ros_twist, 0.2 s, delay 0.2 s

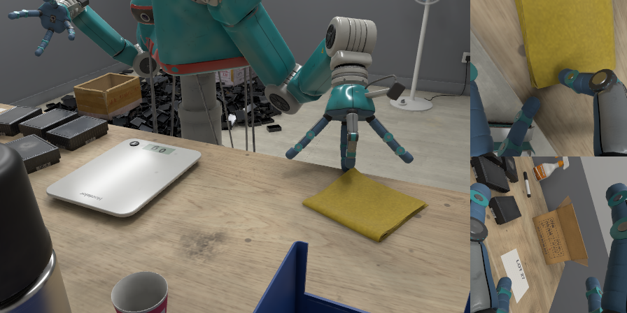R 374 -70 1072, 32 94 -10, 88 -26 38, 126, tips 0 -73 123, 72 0 123, 0 72 123, -72 0 123. L -100 605 925, 25 51 -82, 36 74 57, 31, tips 0 22 123, 95 0 110, 0 -22 123, -95 0 110. Camera 270 1145 1263, -28 -85 -46, -95 32 -3

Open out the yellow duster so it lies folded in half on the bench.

right_twist: {linear: {x: 0.000, y: 0.000, z: 0.000}, angular: {x: 0.00, y: 0.00, z: 0.00}}
right_gripper: {position: 0.126}
right_thumb: {thumb_x: 0.000, thumb_y: 0.000, thumb_z: 0.000}
right_index: {index_x: 0.000, index_y: 0.000, index_z: 0.000}
right_middle: {middle_x: 0.000, middle_y: 0.000, middle_z: 0.000}
right_ring: {ring_x: 0.000, ring_y: 0.000, ring_z: 0.000}
left_twist: {linear: {x: 0.021, y: 0.050, z: 0.000}, angular: {x: 0.00, y: 0.00, z: 0.00}}
left_gripper: {position: 0.030}
left_thumb: {thumb_x: 0.000, thumb_y: 0.000, thumb_z: 0.000}
left_index: {index_x: 0.000, index_y: 0.000, index_z: 0.000}
left_middle: {middle_x: 0.000, middle_y: 0.005, middle_z: 0.001}
left_ring: {ring_x: 0.000, ring_y: 0.000, ring_z: 0.000}
